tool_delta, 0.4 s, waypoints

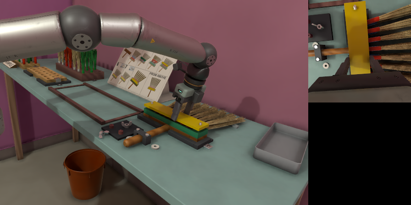R 118 304 733, -18 97 18, 72 0 70, 57. Camera 373, 3 34 94, 100 -8 0

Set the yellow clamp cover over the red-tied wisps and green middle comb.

R498500506500500500526
